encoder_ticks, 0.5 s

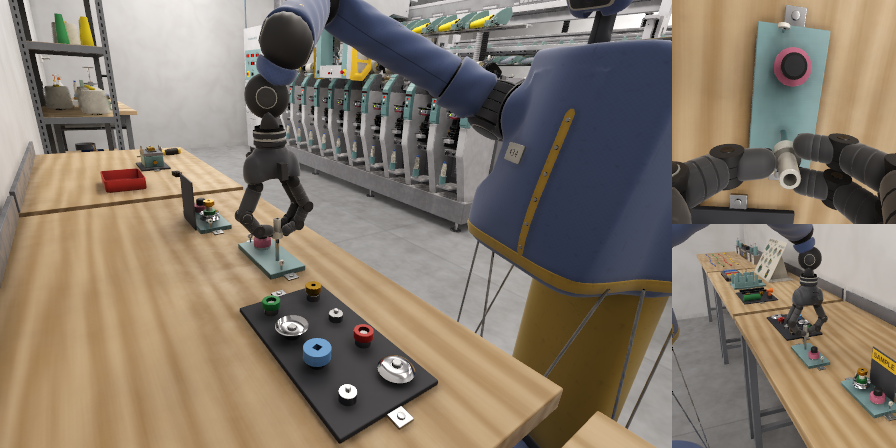R joints 120 22 -116 109 -69 24 -29, 698 -43 75, -5 -2 -100, -92 -39 6, 12, tips 0 -18 158, 15 16 161, -15 16 161. Torso joints 570. Camera 770 657 365, -25 -90 -36, -97 25 5
3412,2295,724,3284,1261,2323,1722,12,0,-18,158,15,16,161,-15,16,161,570

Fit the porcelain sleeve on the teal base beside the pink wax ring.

3405,2294,722,3283,1263,2319,1721,0,0,-5,151,15,3,152,-15,2,153,570
